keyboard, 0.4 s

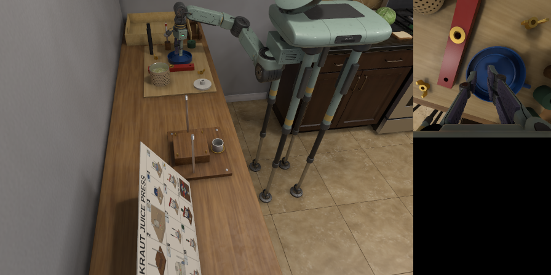R -156 821 1545, -7 100 -5, -50 1 87, 21. Base. Camera 907, 1 71 70, 100 -1 0

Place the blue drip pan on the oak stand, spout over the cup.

> a32 f7 w81 i2 q1 l3
